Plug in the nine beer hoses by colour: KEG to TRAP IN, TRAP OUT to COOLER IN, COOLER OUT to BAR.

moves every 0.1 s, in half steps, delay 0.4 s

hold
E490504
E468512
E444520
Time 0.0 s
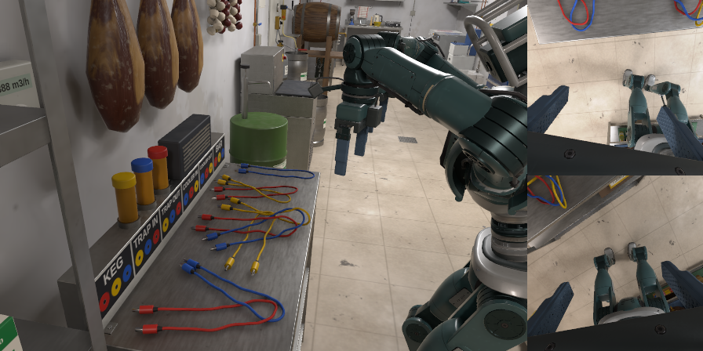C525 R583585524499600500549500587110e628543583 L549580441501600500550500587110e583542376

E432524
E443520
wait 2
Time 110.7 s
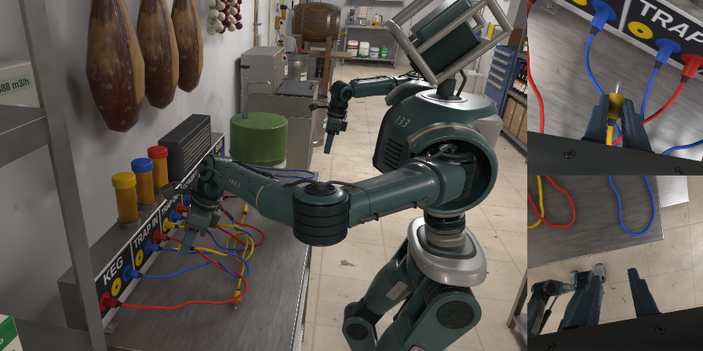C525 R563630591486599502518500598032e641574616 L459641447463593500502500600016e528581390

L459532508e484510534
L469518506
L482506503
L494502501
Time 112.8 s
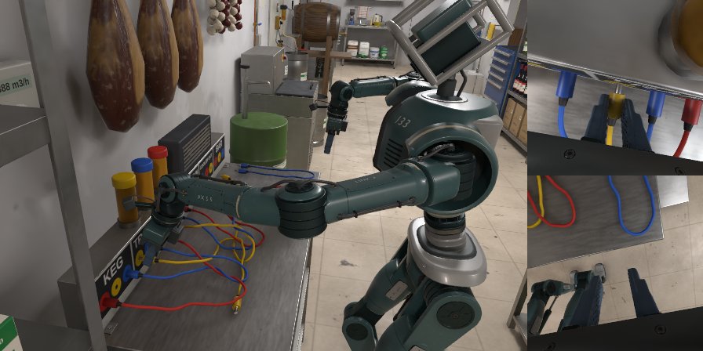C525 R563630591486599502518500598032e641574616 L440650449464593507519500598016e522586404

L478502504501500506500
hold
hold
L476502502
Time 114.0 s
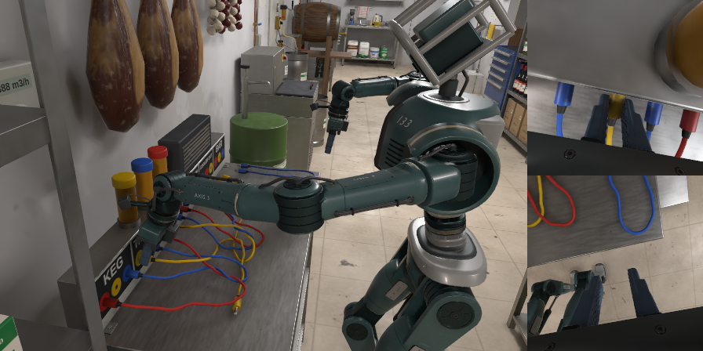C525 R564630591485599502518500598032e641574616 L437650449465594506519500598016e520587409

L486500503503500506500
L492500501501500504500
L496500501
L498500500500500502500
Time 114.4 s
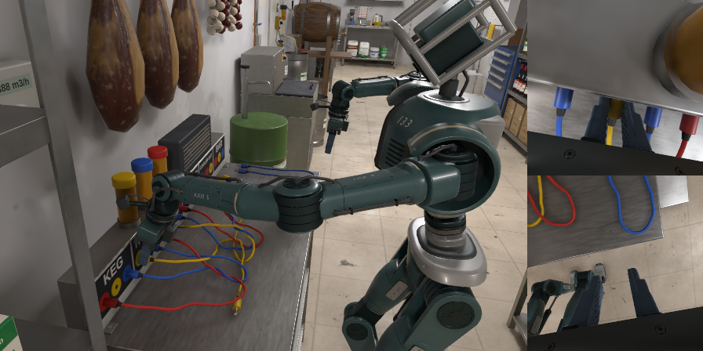C525 R564630591485599502518500598032e641574616 L437650449465594506519501598016e520587409

hold
hold
L498500500500500502516
hold
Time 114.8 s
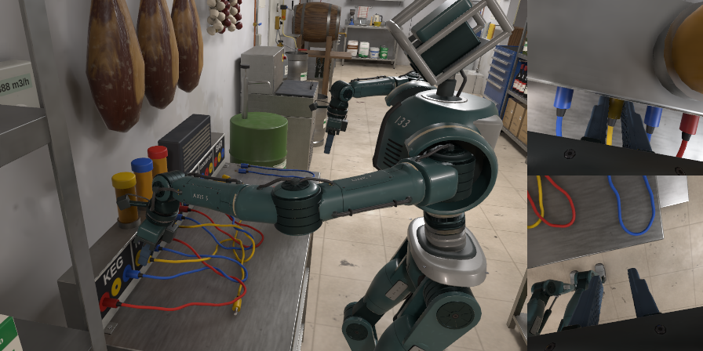C525 R563630591486599502518500598032e641574616 L437650449465593507520501598016e521587407

L498500500
hold
L502498500
L508480499
L516460497e504476479
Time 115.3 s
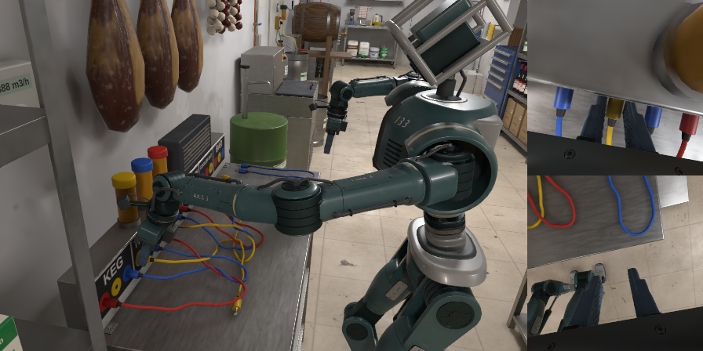C525 R563630591486599502518500598032e641574616 L437650449464593507520500598026e521587407

L533444494e513462459
L551440488500496500500
L558454485502484500500
L558476483502470500500
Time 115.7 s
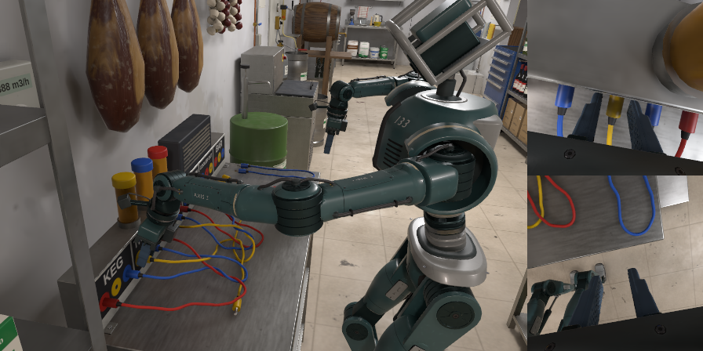C525 R563630591486599502518500598032e641574616 L438647449464593507519500598032e522584404

L552492482500464500500
L543498482500462500500
L539500482500462500500
L537502483500462500500
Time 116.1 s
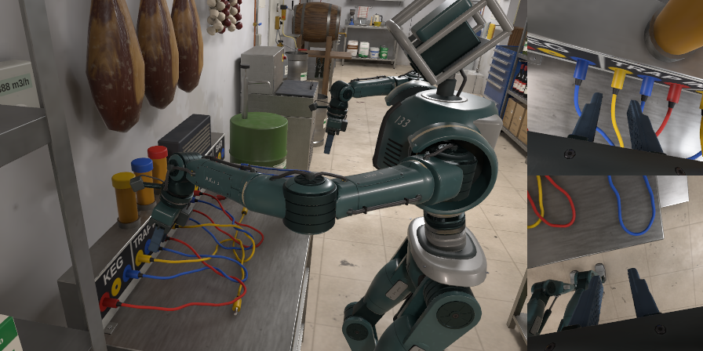C525 R563630591486599502518500598032e641574616 L449636446463593505511500599032e526579393

L536502483498464500500
L536502483498464500500
L536502485500462500500
L534504485500462500500e503496495
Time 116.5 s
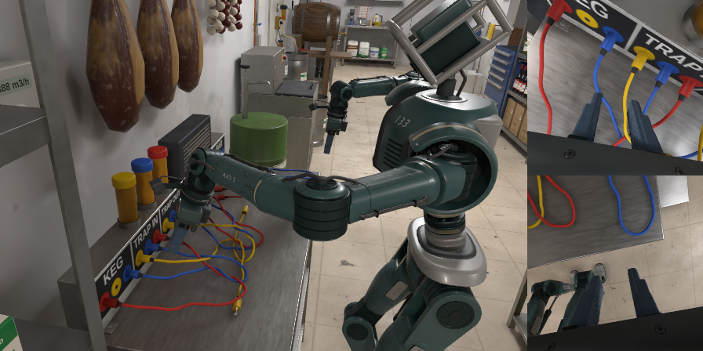C525 R563630591486599502518500598032e641574616 L458635443462592494483500599032e529578389

L534504484500464500500e502496498
L534504484500464500500e503500495
L534504484500464500500e502502498
L532504484498462500500
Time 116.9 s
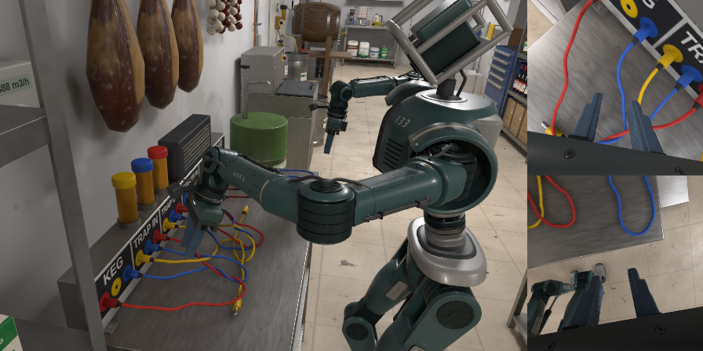C525 R563630591486599502518500598032e641574616 L466636439465592483456500590032e530578387

L532506486498462500500
L534506485500464500500
L534508485500464500500
L534510484498464500500
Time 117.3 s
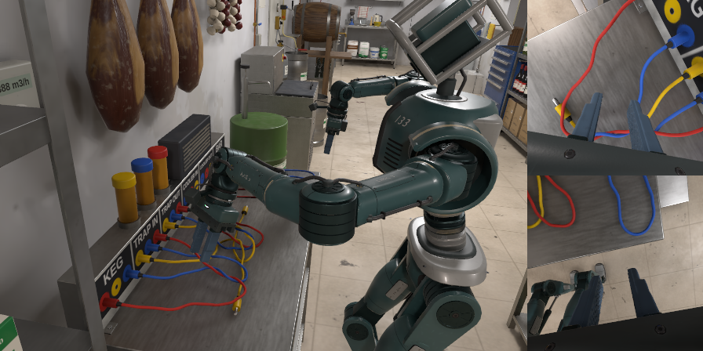C525 R563630591486599502518500598032e641574616 L473637436471592474434500575032e530578387

L532510486498464500500
L532512486500462500500e501500496
L534514485500462500500
L534516484498464500500
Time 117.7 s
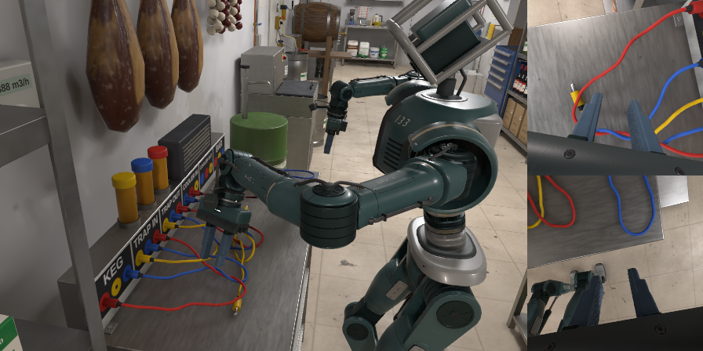C525 R563630591486599502518500598032e641574616 L479638433478592468417500556032e531579386

L532524484498466500500
L530532486500468500500
L523538492500474500500
L515538495500482500500
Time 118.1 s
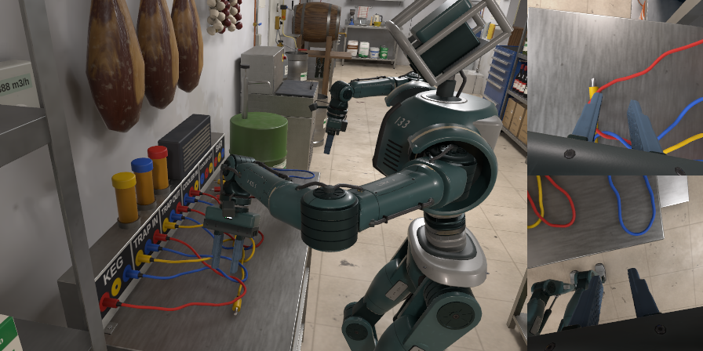C525 R563630591486599502518500598032e641575616 L488641429489592462404500528032e531581385

L507526497
hold
L500502500500500500500
hold
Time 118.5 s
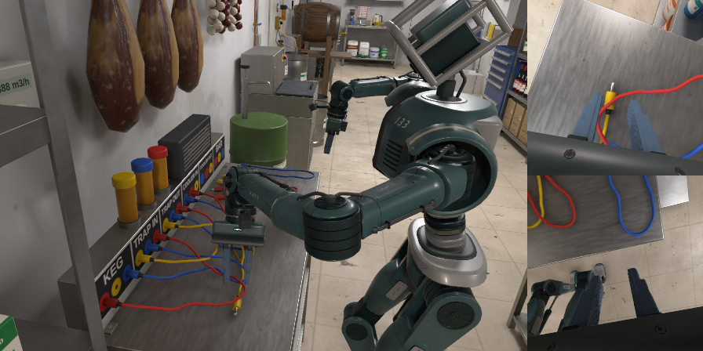C525 R563630591486599502518500598032e641575616 L493648426498591460400500506032e532584384

L500500498500500500497
L497506484500502500500
L494514471
L493528465500504500500
L494536467
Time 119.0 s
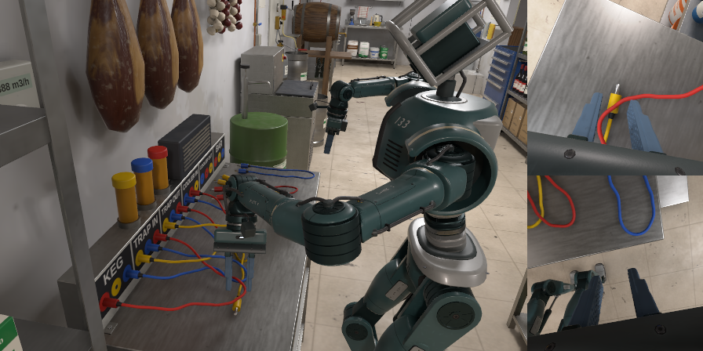C525 R563630591486599502518500598032e641575616 L494650426498591459400500504032e532585384

L498538476
L497536486
L499530496
L498520502500502500500
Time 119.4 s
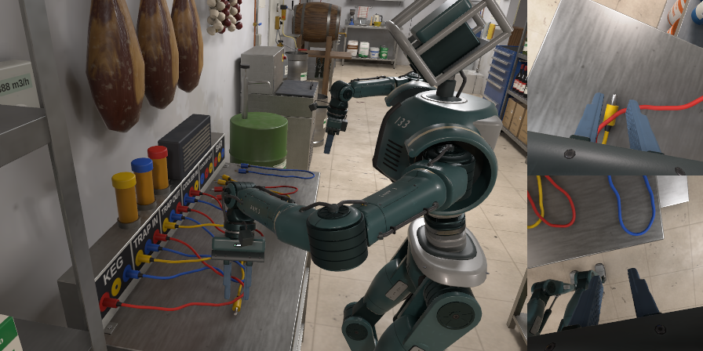C525 R563630591486599502518500598032e641575616 L493655420497591459400500506029e535587381

L500510512e492496510
L502504524
L502502534
L503504536
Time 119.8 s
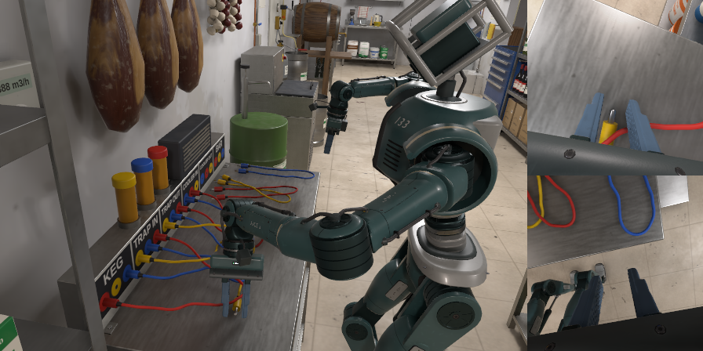C525 R563630591486599502518500598032e641575616 L492661417497591459400500506029e536589380

L502504534
L504506532502500500471
L502506522
hold
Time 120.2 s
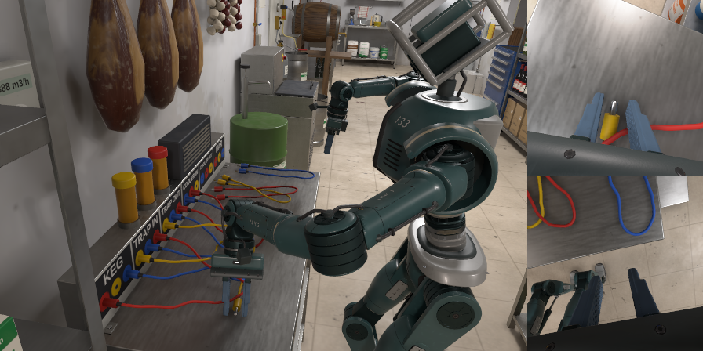C525 R563630591486599502518500598032e641574616 L493662421497591459400500507029e533589383

hold
hold
hold
hold
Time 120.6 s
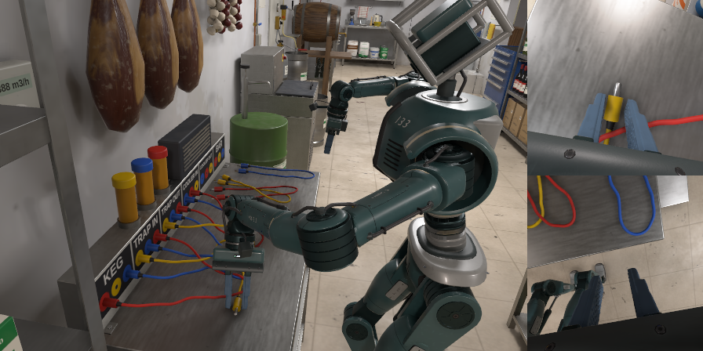C525 R563630591486599502518500598032e641574616 L493662426497591458400500507021e531590387

hold
L516504497
L533500490
L551498478
L558488473
L550458476
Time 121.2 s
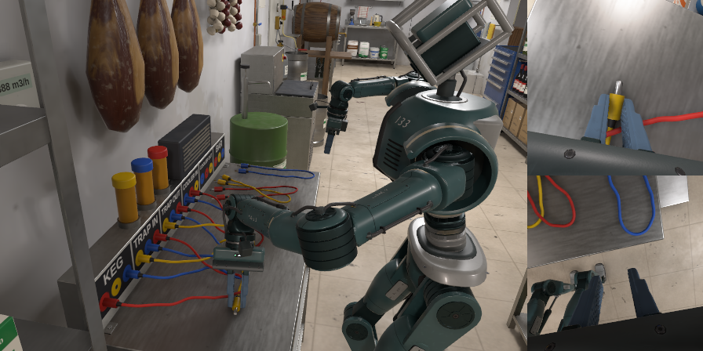C525 R563630591486599502518500598032e641575616 L493662426497591459400500507016e532590386

L534430485
L513416493500506500500e515464481
L493416497498512500500e506460489
L475440499498522498500
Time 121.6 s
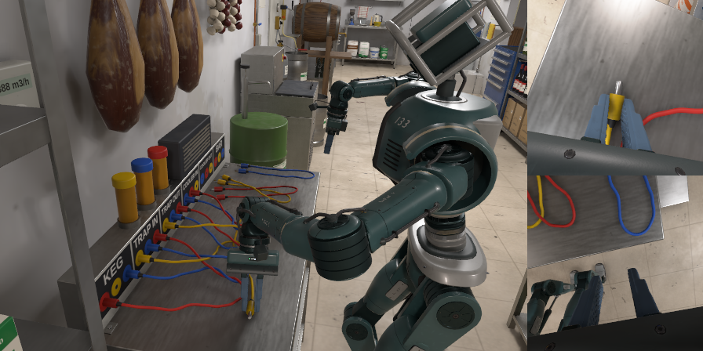C525 R563630591486599502518500598032e641575616 L502661423497591460400500507016e536589380

L465468498500532498500
L459484498500536500500
L457490498498536500500
L457492500498536500500
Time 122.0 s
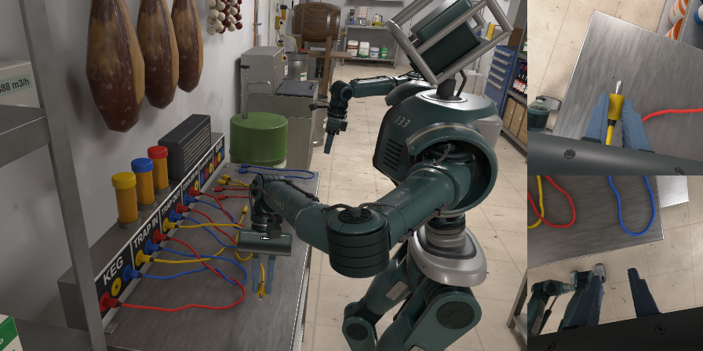C525 R563630591486599502518500598032e641575616 L505643420494591460401499514016e540581375

L459496500500536500500
L459496500500536500500
L459498500500536500500
L459498500500536500500
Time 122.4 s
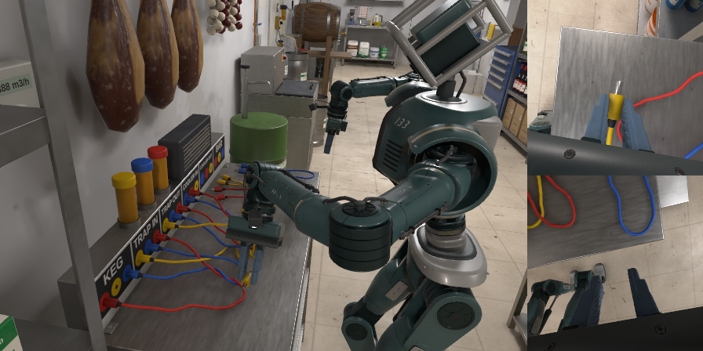C525 R563630591486599502518500598032e641575616 L497639420485591461407500536016e540580375

L461498499500536502500
L461500499500536502500e507492495
L459500500500536500500
L457500500500536500500
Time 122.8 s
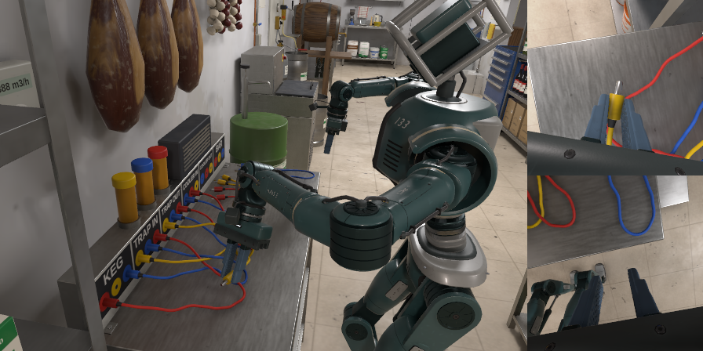C525 R563630591486599502518500598032e641575616 L488639420476591466420501560016e541579374

L459502500500536500500
L459500500500536500500
L459500500500536500500
L459502500500536502500
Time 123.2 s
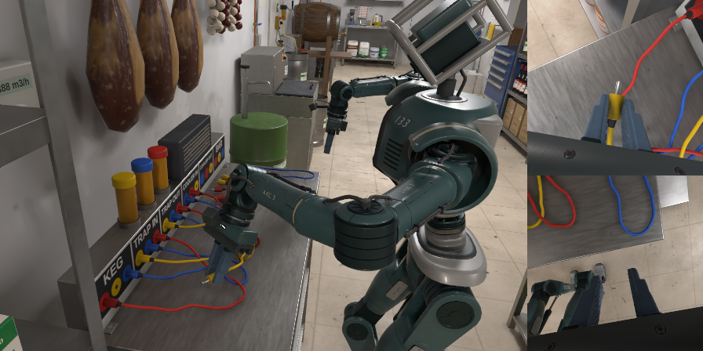C525 R563630591486599502518500598032e641574616 L478638420466591475442501581016e542579373

L457504500500538502500
L457504500500538500500
L456504502500536500500
L454506503500536502500
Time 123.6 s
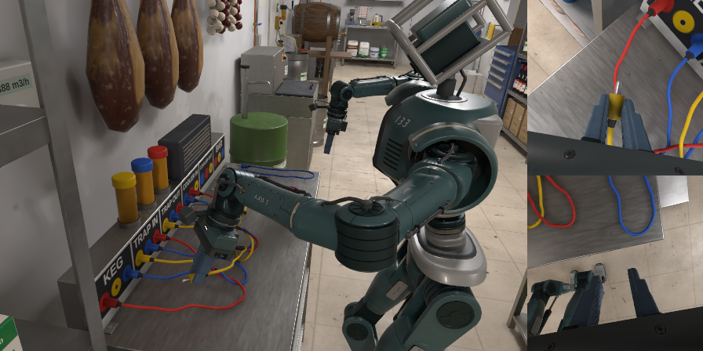C525 R563630591486599502518500598032e641574616 L469639420460591485466501594016e542579373

L453508501500536502500
L449514501500536500500e483502517
L443524502500532500500e471504530
L444532506500520500500
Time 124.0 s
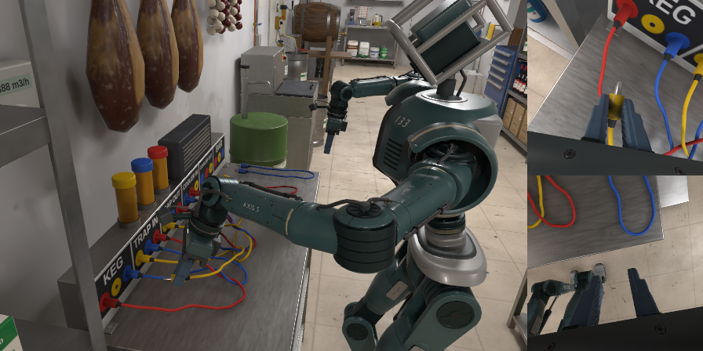C525 R563630591486599502518500598032e641574616 L460640420457590497493500600016e541580374

L452538507500508500500
L461530507
L468518504
L482506503
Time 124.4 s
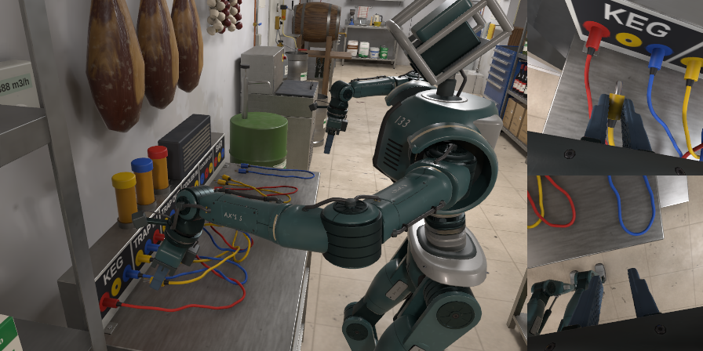C525 R563630591486599502518500598032e641575616 L448644420458590507517500599016e535582380

hold
hold
hold
hold
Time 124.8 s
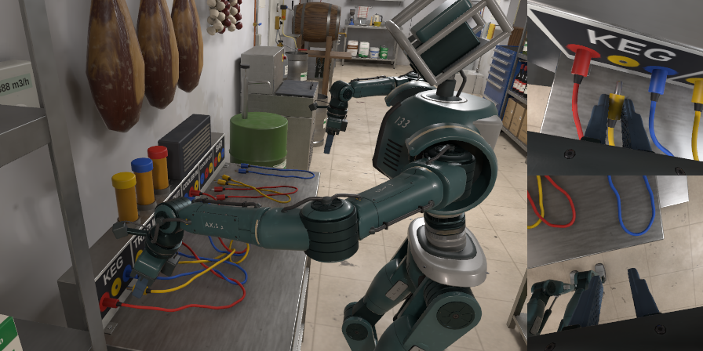C525 R563630591486599502518500598032e641575616 L441650422458590508518500598016e531585386

L486498499500502500500
L473498499500504500500
L478500502
L486500503498502502500
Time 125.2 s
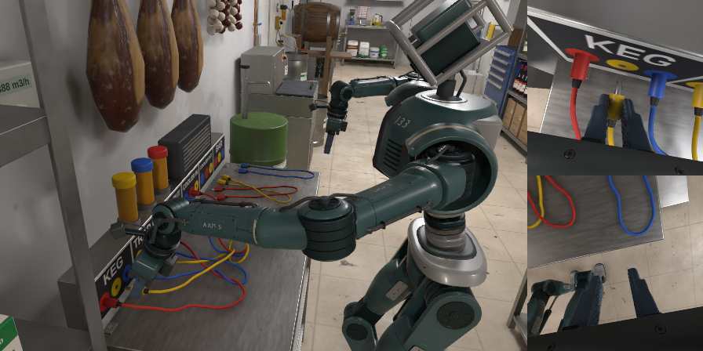C525 R563630591486599502518500598032e641575616 L440650422458590508518500598016e531585386

L488498500
L488498502
L490500502
L490498500
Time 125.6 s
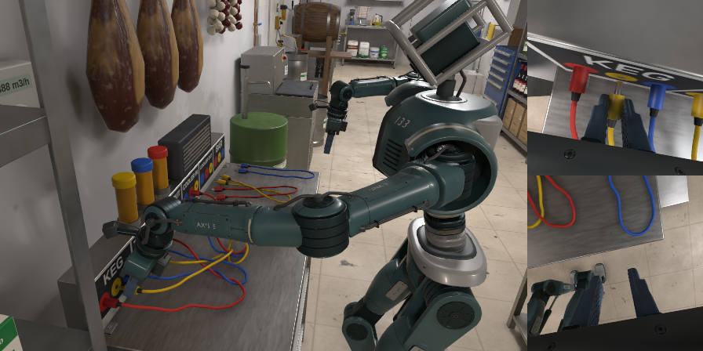C525 R563630591486599502518500598032e641575616 L437650422458591509520500598016e529585390

hold
hold
L484500503
L478500504501500504500
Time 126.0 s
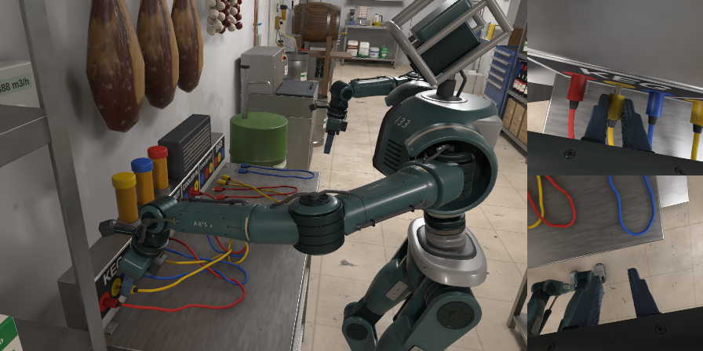C525 R563630591486599502518500598032e641575616 L435650422458590508520500598016e527586392

L474500505
L474502505501500506500
L470502504
L466502504501500508500
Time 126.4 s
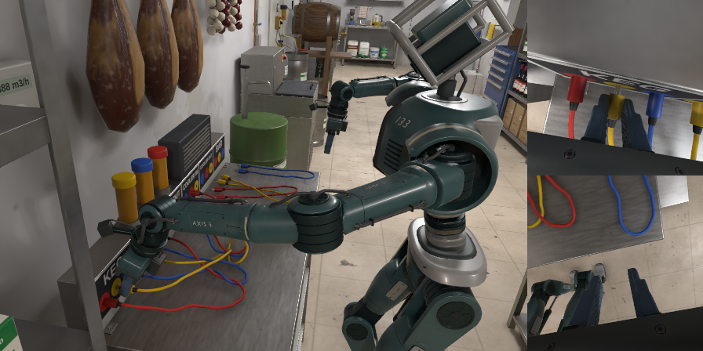C525 R563630591486599502518500598032e641575616 L434650423459591508520500598016e526586394

L464502505
L467502506
hold
L470502504
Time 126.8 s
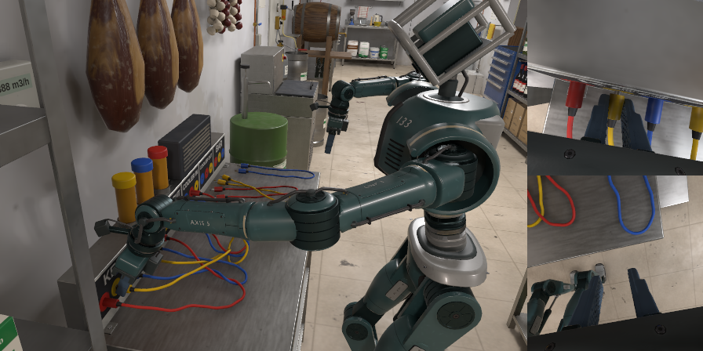C525 R564630591485599502518500598032e641575616 L433650423459591508520500598016e525587396

L478500502
L488500500501500506500
L494500501501500504500
L498500500500500502500
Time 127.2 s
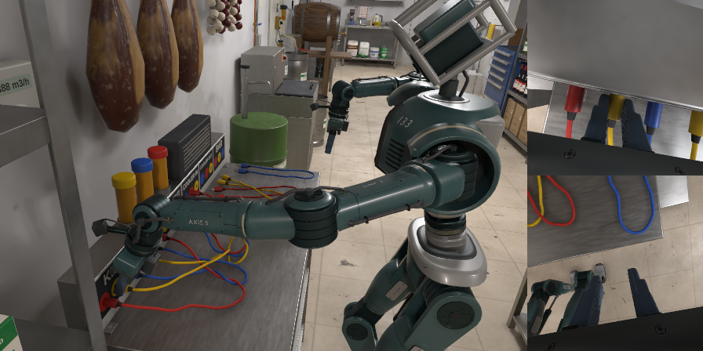C525 R564630591485599502518500598032e641575616 L432650423459591508520500598016e525587397

hold
hold
L498500500500500502516
hold
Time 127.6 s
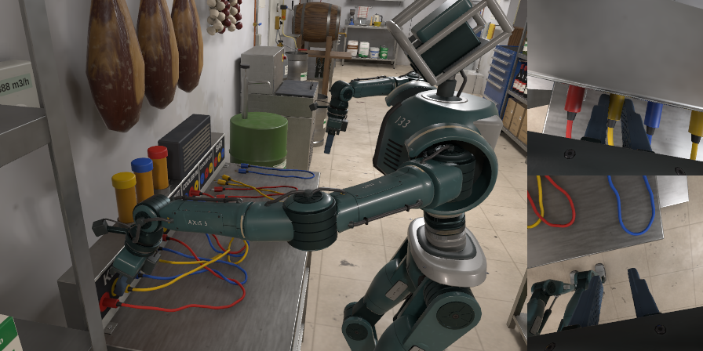C525 R563630591486599502518500598032e641575616 L432650423459591508520500598016e525587396

hold
hold
R498500498500502500500 L502496500
R488502488500508500500 L506480499
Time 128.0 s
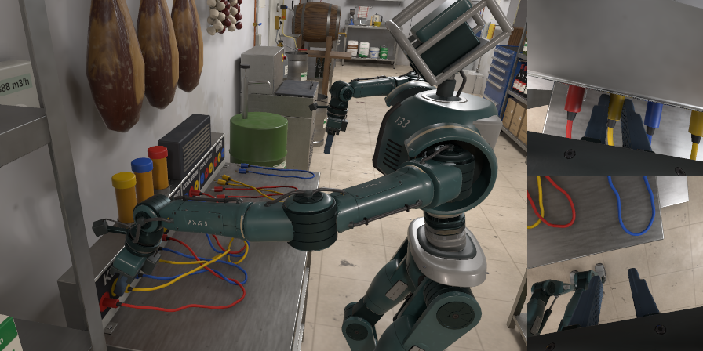C525 R563630591486599502518500598032e641575616 L432650423458591508520500598025e525587396

R474502479500518502500 L516460497e512474475
R462502469503526504500 L536444495e524464455
R454504460503532506500 L557438489500500498500e539464438
R449506455503534506500 L581452485499500496500e549474428
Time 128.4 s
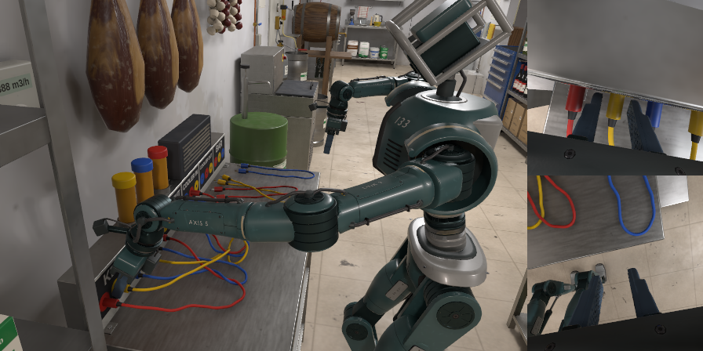C525 R563630591486599502520500598032e641575616 L432649423458590508520500598032e526587395

R447506455503536506500 L598472482499500492500e560482428
R445504455503536506500 L608486480498500490500e561488434
R447504455503536506500 L610490479500500488500e564492439
R447506455503538506500 L610492479500500488500e567492445
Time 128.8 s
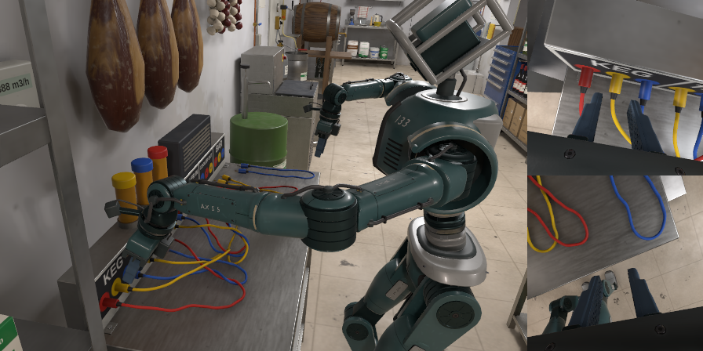C525 R552631582484598508542500591032e623579620 L444636421458591508520501598032e534579382

R447506455505538505500 L610494479498500488500
R447506455505536505500 L612496479497500486500
R447506455505536505500 L612496479497500486500
R447506455505536505500 L612498479497500486500
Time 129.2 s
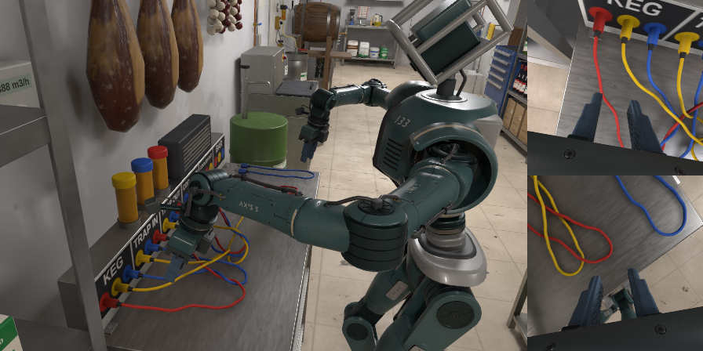C525 R540632572483597515565500576032e600585619 L467633416464593507520500598032e548577368

R447506455505536505500e416500455 L610498479497500486500
R447506455505536503500e419484450 L610498479499498486500
R447506455505536503500e425472449 L610496479500498488500
R447508455507536503500e428464444 L608496480498500488500
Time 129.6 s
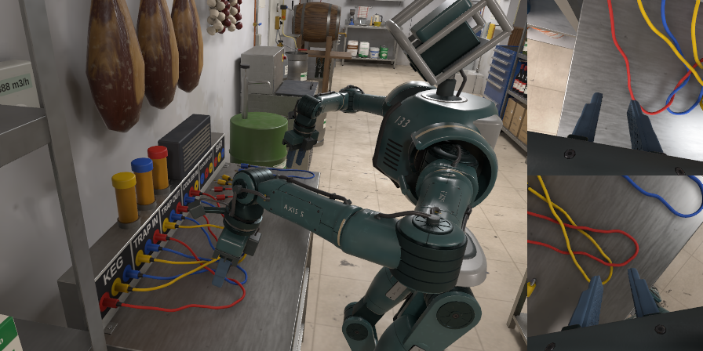C525 R530634563485596522582499558032e584589613 L488631412472596505520501598032e559577361

R447510455507536503500e431466436 L600498481498500488500
R447512455506536501500e436474431 L583498485498500490500
R447514455506536501500e444490429 L563500488499500492500
R447516455504536501500 L535502493
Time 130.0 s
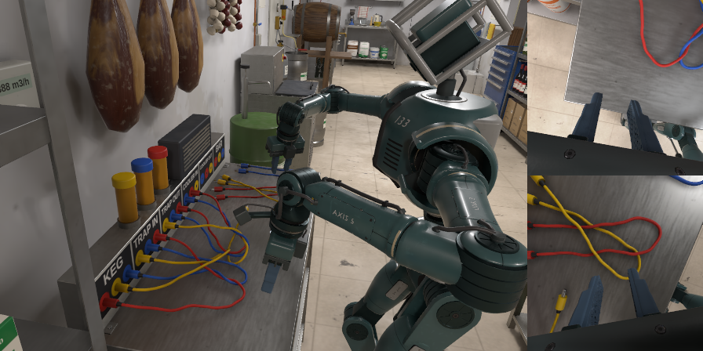C525 R517635552491595531595500530032e562584599 L514630407480598503519500598032e581579354

R446520453504534501500
R447526455506534501500 L500500500
R451534458506532501500
R466540470504524501500
